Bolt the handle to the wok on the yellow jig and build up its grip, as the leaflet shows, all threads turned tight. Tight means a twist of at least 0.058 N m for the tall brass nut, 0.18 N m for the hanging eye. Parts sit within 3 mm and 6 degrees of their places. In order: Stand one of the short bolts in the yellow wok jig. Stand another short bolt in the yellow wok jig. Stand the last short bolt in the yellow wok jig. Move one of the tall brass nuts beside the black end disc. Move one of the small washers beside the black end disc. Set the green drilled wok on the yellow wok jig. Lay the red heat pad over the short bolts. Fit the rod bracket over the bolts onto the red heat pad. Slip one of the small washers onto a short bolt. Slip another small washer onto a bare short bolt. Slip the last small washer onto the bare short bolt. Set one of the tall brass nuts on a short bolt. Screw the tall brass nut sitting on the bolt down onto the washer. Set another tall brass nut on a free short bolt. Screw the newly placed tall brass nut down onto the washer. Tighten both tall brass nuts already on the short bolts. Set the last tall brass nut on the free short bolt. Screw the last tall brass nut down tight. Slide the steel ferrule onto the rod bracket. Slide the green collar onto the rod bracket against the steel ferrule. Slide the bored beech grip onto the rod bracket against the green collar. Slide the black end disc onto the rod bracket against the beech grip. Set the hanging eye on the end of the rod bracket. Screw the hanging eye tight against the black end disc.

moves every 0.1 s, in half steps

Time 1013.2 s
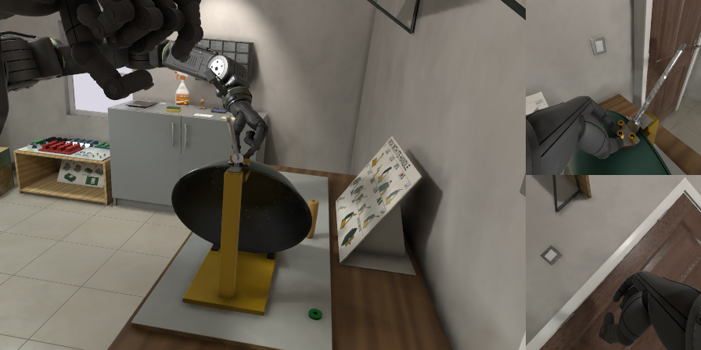C519 R483510320563577491576436489011t514523591i514556592m505536562r492534555l483533550e384526285 L492559444483585451405499531001t511470604i514451605m505462553r492464547l482465543e418515519

L487498499499418498500
L489498498499420498500t501500500
L494496499498442497500
hold
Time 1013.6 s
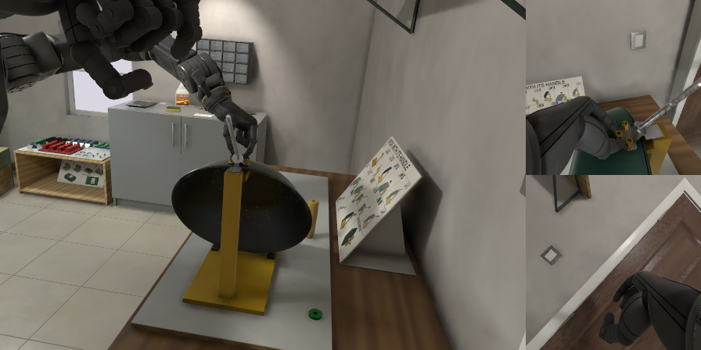C519 R483510320563577491576436489011t514523591i514556592m505536562r492534555l483533550e384526285 L491559444504585448400499491002t511471604i513450605m505462553r492464547l482465543e415510520

Li500502499
hold
Lt501498499
hold
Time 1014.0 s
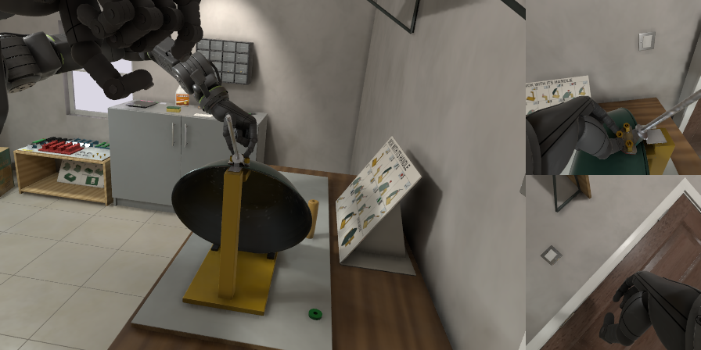C519 R483510320563577491576436489011t514523591i514556592m505536562r492534555l483533550e384526285 L491559444510585448402500482002t511471604i513451604m505462553r492464547l482465543e415510520

hold
hold
L497486499503498501500
L497474499507498503500t502501501i500499501m500501509r500502508l501502507
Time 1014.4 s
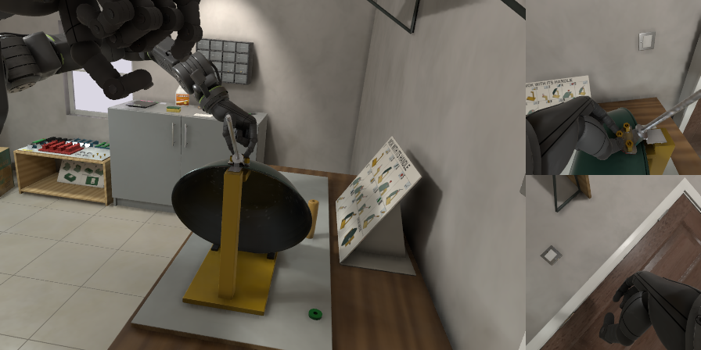C519 R483510320563577491576436489011t514523591i514556592m505536562r492534555l483533550e384526285 L491558444510585448402500482002t511471603i513451604m505462553r492464547l482465543e415510520

L496470498518498505500t502497500i501502500m500501508r500502507l501502506
L498478497529496507500t502493498i501507498m500500504r500501503l501501503
L498484494537494509500t500502501i499498501m500500502r500500502l500501502
L498488494542494508500i499495501m500500502r500500502l500500501
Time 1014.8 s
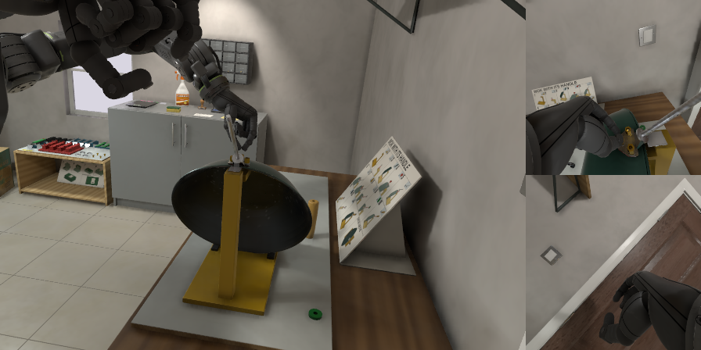C519 R483510320563577491576436489011t514523591i514556592m505536562r492534555l483533550e384526285 L491555444508590458402499481000t513467603i514455604m505463560r492466553l482467548e418505516

L498488494543494510500m500500502r500500502
L497490495543494510500m500500501r500500501l500500501e532452440
L497490495540494509500
L498490497539494508500t500501500
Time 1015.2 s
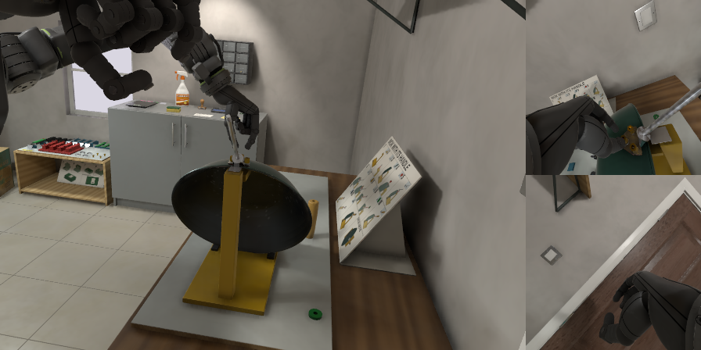C519 R483510320563577491576436489011t514523591i514556592m505536562r492534555l483533550e384526285 L491554444503598481403499477004t513472605i513448605m505463562r492466555l482467550e423497507

L499492496531494506500
L498494497522496504500
hold
L498498501506500501500
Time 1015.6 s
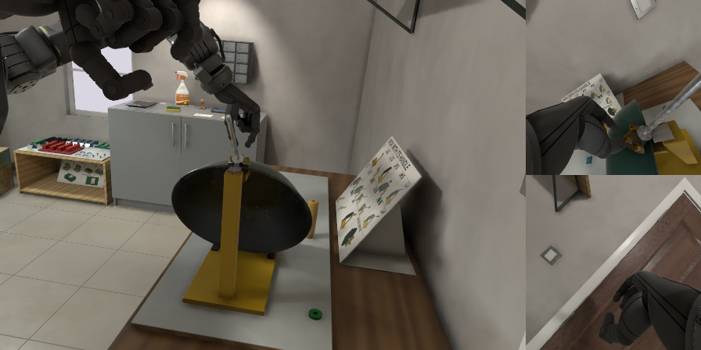C519 R483510320563577491576436489011t514523591i514556592m505536562r492534555l483533550e384526285 L491552443500600499404500474005t513473605i513448605m505464562r492466555l482467550e426493500

L497500502503500501500
hold
hold
L498498501
Lt500501500i500498501m500500501
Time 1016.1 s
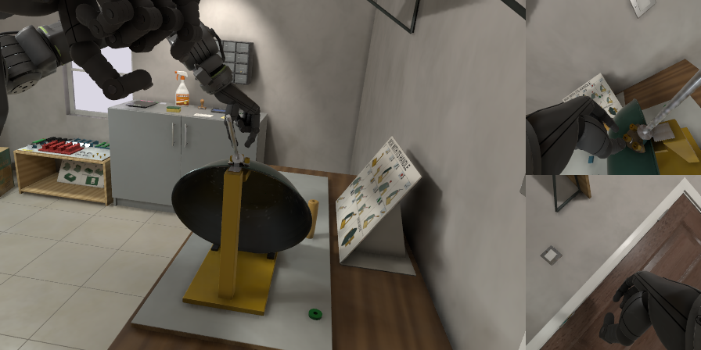C519 R483510320563577491576436489011t514523591i514556592m505536562r492534555l483533550e384526285 L491553443500600500404500474005t513473605i513448605m505464562r492466555l482467550e426493500

Lt500509501i500489502m499500507r500500502l500500501
Lt500520502i500482502m498490528r499498522l501502512
Lt500531499i503470499m497465540r497478543l499492532
Lt500527498i503478499m498453534r496452543l495465539
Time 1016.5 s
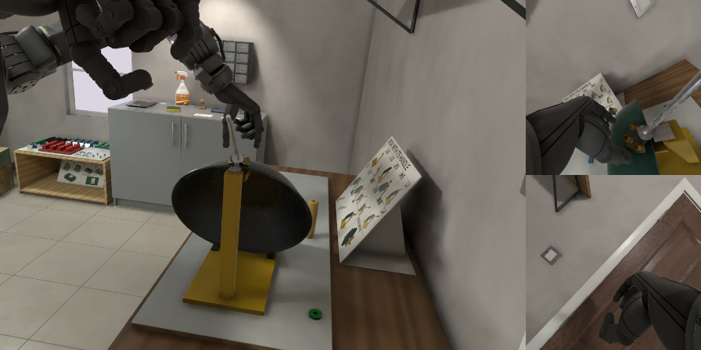C519 R483510320563577491576436489011t514523591i514556592m505536562r492534555l483533550e384526285 L491552443500600500404500474049t513496606i514424607m503446598r490458589l483467573e426493500

Li504484498m500462516r498450525l493447525
Lt500509498i503491497m501481502r500463505
Lt500505499m501488499r501485499l498475494
Lr501493499l500491495
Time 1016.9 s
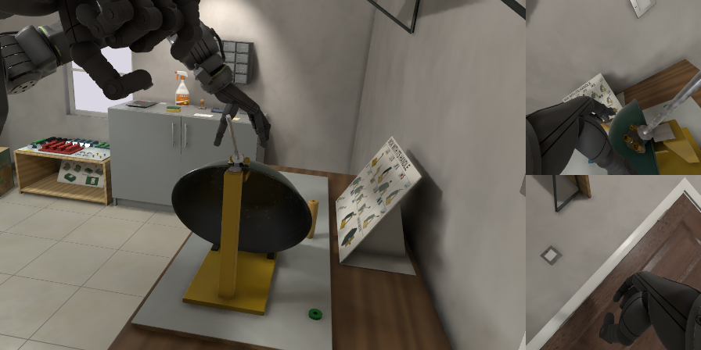C519 R483510320563577491576436489011t514523591i514556592m505536562r492534555l483533550e384526285 L491552443500600500404500474081t513510603i518414605m504414605r489412603l476416588e426493500

hold
Ll500497498
hold
L498500501t500495501i500504500m500507500r500505500l500505503
L499500503t500489501i500509500m500512500r500511500l500510504
L499502503t500488501i500509500m500513500r500511500l500511504
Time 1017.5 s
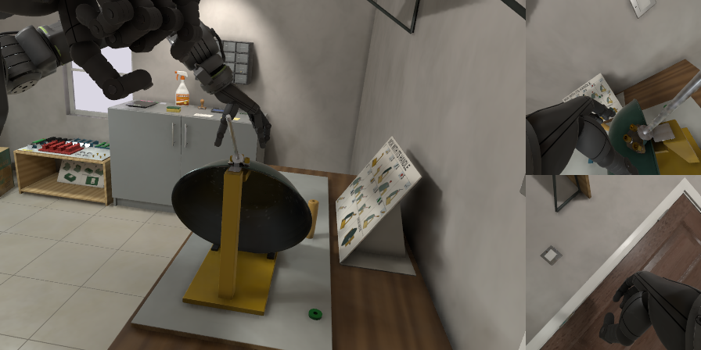C519 R483510320563577491576436489011t514523591i514556592m505536562r492534555l483533550e384526285 L491553443500600500404500474075t513506604i518419607m504416605r490416602l477420590e426493500

Lt500487500m500513500r500511500l500509502
Lt500488500i500507499m500512500r500511500l500510501
Lt500488500i500509499m500512500r500511500l500512500
Lt500488500i500510500m500512500r500511500l500511500
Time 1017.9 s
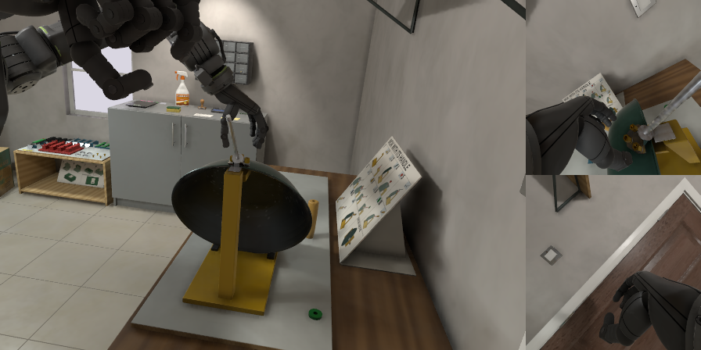C519 R483510320563577491576436489011t514523591i514556592m505536562r492534555l483533550e384526285 L491553444500600500404500474047t513491604i518429605m504432605r490430602l477434592e426494500

L498500501t500489500i500512500m500512500r500512500l500511500
L498504501t500490500i500512500m500512500r500512500l500505500
L498506501t500490500i500512500m500505500r500511500l500505500
L497508502t500497500i500506500m500505500r500506500
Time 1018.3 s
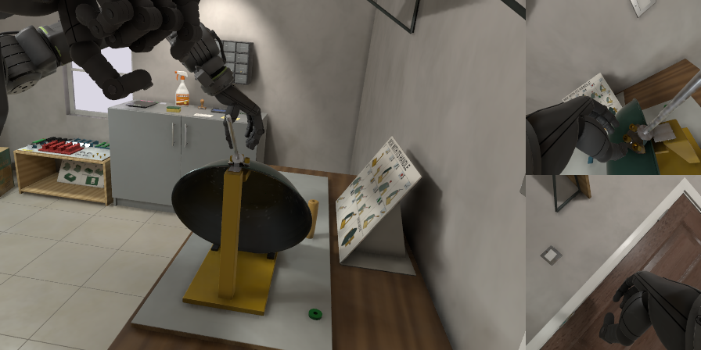C519 R483510320563577491576436489011t514523591i514556592m505536562r492534555l483533550e384526285 L492553444500600500404500474021t513478605i518444605m504445605r490444603l476443592e426494500

L497508502t500496500i500505500r500504500
L497506502t500499500i500502500m500501500
L497506499t500494499i500504499m500501500
L497504499t500499500i500501500
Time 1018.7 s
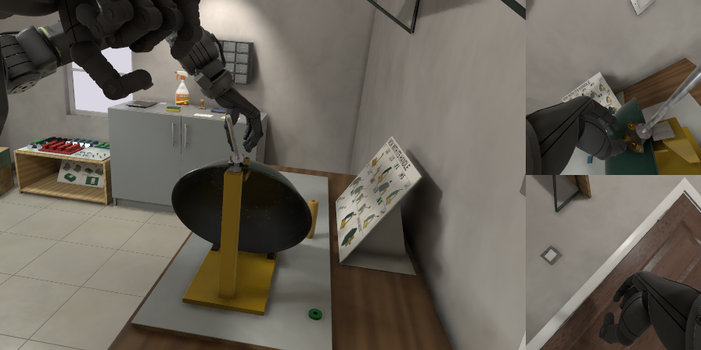C519 R483510320563577491576436489011t514523591i514556592m505536562r492534555l483533550e384526285 L491555444500600500404500474014t513475605i518448605m504447605r490448603l476445592e427494500

Lt500495498i500503499m500502499
L498502501t500500501i500499500m500501500
hold
Lt500502501
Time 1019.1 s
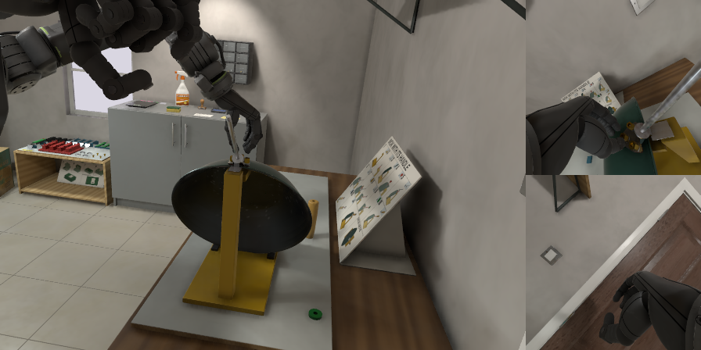C519 R483510320563577491576436489011t514523591i514556592m505536562r492534555l483533550e384526285 L491555443500600500404500474010t513472604i518450605m504449605r490448603l476445592e427495500

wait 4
L497498502
hold
hold
L497504502
L497508502
L497512502
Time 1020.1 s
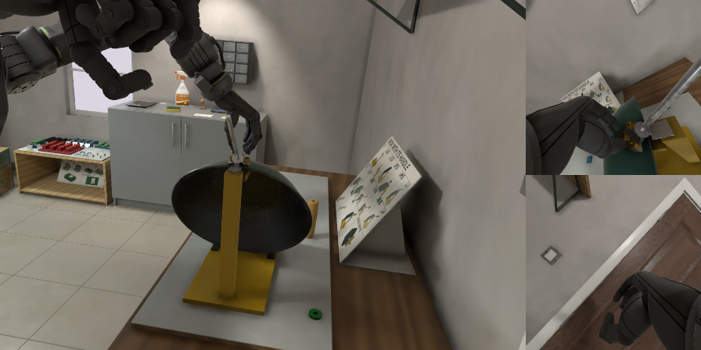C519 R483510320563577491576436489011t514523591i514556592m505536562r492534555l483533550e384526285 L491556444500600500404500474012t513474605i518448605m504449605r490448603l476445592e427495500

L497510502
L497510502
hold
L498504501
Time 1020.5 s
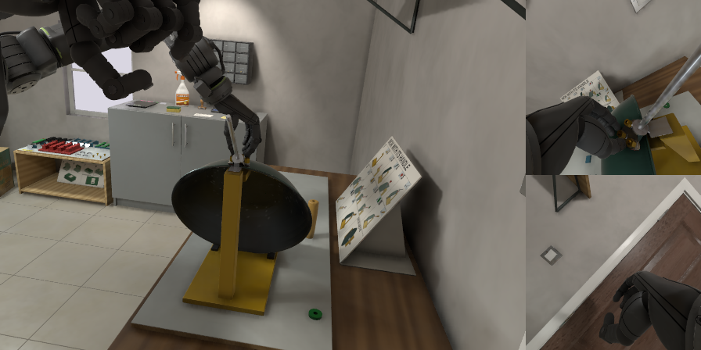C519 R483510320563577491576436489011t514523591i514556592m505536562r492534555l483533550e384526285 L491558444500600500404500474012t513474605i518448605m504449605r490448603l476445592e427496500

hold
hold
hold
Lt500496500i500502500m500503500r500504500l500504500
L497500499t500494500i500504500m500505500r500506500l500506500
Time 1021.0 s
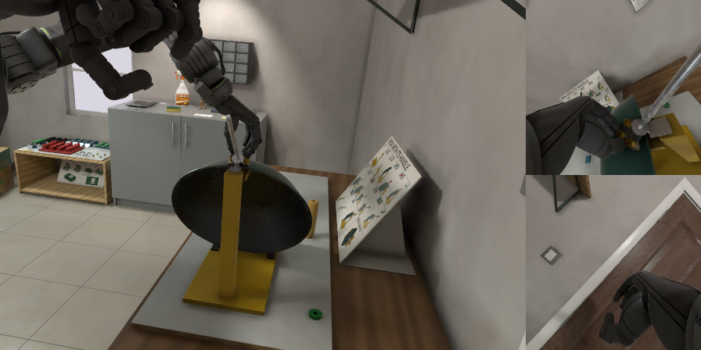C519 R483510320563577491576436489011t514523591i514556592m505536562r492534555l483533550e384526285 L491558444500600500404500474011t513473605i518449605m504449605r490449603l476446592e427496500

Lt500494500r500506500l501506500
L497500499500504500500t500494500i500504500m500505500r500506499l501506500
L498500501500524500500t500500499i500499500m500505500r500505499l501506500e492502513
L498500501500546500500t500498499i500501500m500503500e486520533
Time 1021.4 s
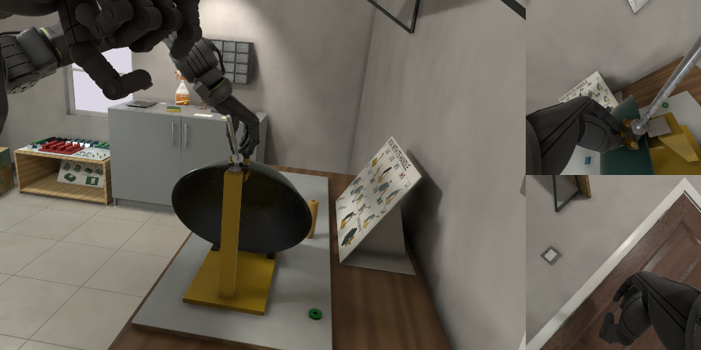C519 R483510320563577491576436489011t514523591i514556592m505536562r492534555l483533550e384526285 L491558443500600500403500477004t512469605i518450606m504455605r490456602l477454592e427496500

L499500503500564500500t501493497i500504498m500500499
L499500503500570500500t501490497i500506498
L499500503499572498500t501491498
L499498503499568498500
